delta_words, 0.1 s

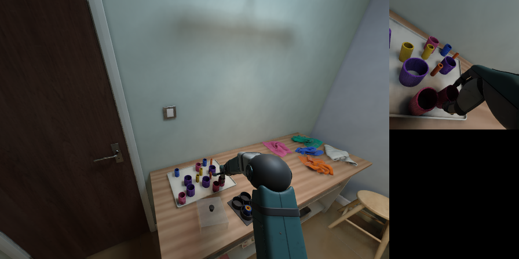R 184 682 636, 0 100 2, 3 -2 100, 24, tips 15 20 124, 15 74 125, 6 43 70. Base. Camera 1530, 0 44 90, 100 0 0

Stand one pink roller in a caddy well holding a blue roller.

R right 1 up 40 near 3 tipaway 0 close 14t501510498i501489498m500500498 B500500500
